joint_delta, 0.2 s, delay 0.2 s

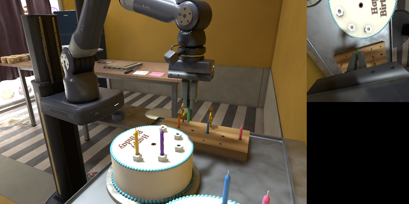R joints 8 46 60 0 74 -105, 609 -78 169, -1 0 -100, -99 -12 1, 7. Torso joints 526. Base. Camera 825 -585 378, -52 78 -35, 84 54 -2

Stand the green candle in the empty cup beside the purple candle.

R581558359498582419500
